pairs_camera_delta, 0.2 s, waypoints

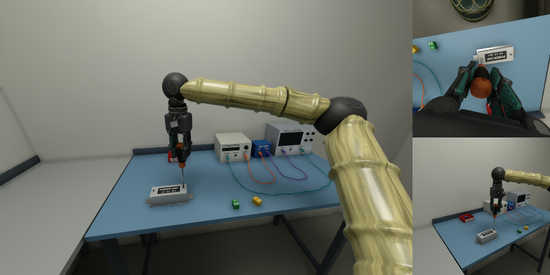R -94 54 552, 0 92 39, -96 -11 27, 31. Base. Camera 483, 0 -92 -39

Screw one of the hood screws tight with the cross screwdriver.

position x=-2 y=+3 z=+1 rotation rx=-0.2 ry=+46.0 rz=+19.6 grip=-9 | base forward=+0 left=+0 turn_left=+0.0
